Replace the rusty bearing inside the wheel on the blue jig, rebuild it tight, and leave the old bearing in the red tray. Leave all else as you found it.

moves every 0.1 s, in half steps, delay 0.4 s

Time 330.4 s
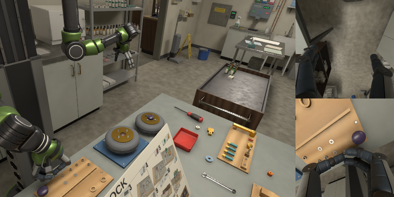C530 R435652361500600501410500456000t500491629i512510631m488504630e355577406 L474612558509599510421501561126t500575645i512426647m488426647e414577493

R498508500
hold
hold
hold
Rt500502499i500498499
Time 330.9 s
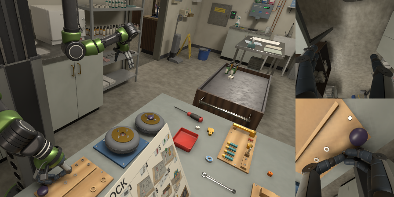C530 R435658361500600500404500471000t500491629i512510631m488504630e353576407 L474612558509599510421501561126t500575645i512426647m488426647e414577493

Rt500501500i500499500
Rt500498500i500502500m500502500
Rt500497500i500503500m500503500
Rt500495500i500505500m500505500
Rt500492500i500508499m500511500
Rt500492501m500511501
Rt500492501i500504500
Rt500494501i500501500
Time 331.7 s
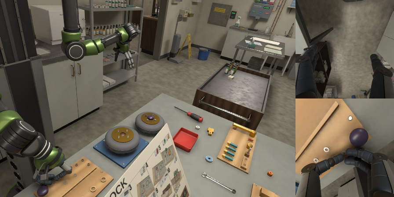C530 R435658361500600500404500470002t500489629i512512631m488506630e353576406 L474612558509599510421501561126t500575645i512426647m488426647e414577493

Rt500495500
hold
R500498500t500498501
Rt500499501
hold
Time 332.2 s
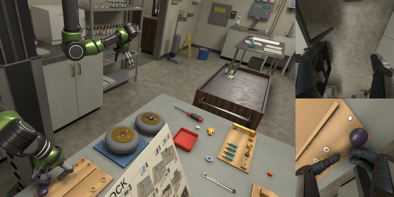C530 R435658361500600500404500470021t500479629i512518631m488517630e353576407 L474612558509599510421501561126t500575645i512426647m488426647e414577493

R498498500t500501500
hold
Rt500503500
hold
R498498500
R498488500
R498476500
R498458500
R498442500
R498430500
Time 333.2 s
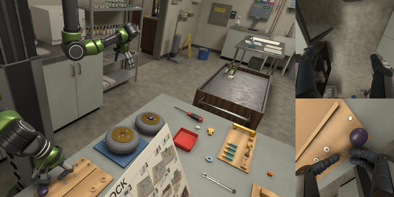C530 R435658361500600500404500470020t500480630i512518631m488517630e353576407 L474612558509599510421501561126t500575645i512426647m488426647e414577493

R498428500
R498448502
R498472500
hold
R498498500
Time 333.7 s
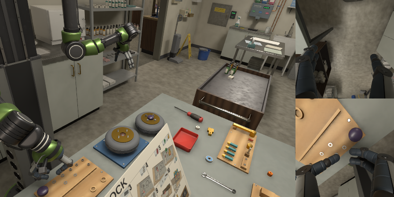C530 R435649361500600500404500470020t500480630i512518631m488517630e351576408 L474612558509599510421501561126t500575645i512426647m488426647e414577493

hold
hold
Rt500498502i500502502m500503502
Rt500486511i500513511m500514511
Rt500466518i500534518m500534518
Rt500453514i500544514m500544514
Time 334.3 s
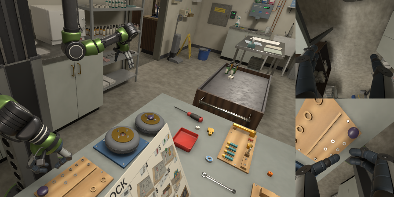C530 R435642361500600500404500471020t500480630i512518631m488517630e350576409 L474612558509599510421501561126t500575645i512426647m488426647e414577493

Rt500460505i500539505m500539506
Rt500476499
Rt500489498i500514498m500514498
hold
Rm500504499
R498488500500488498500t500508500i500490500m500492500
